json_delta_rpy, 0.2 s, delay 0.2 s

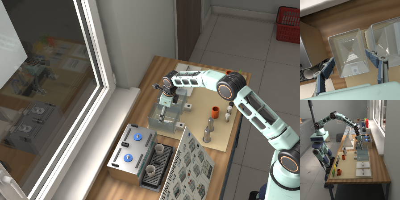R 670 -254 113, 17 -1 -99, 0 -100 1, 109. Base. Camera 204 842 1583, 30 -59 -75, -93 -36 -8

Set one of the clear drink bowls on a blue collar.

{"arm": {"position": {"x": 0.3, "y": -0.4, "z": 44.2}, "grip": 0.72}}
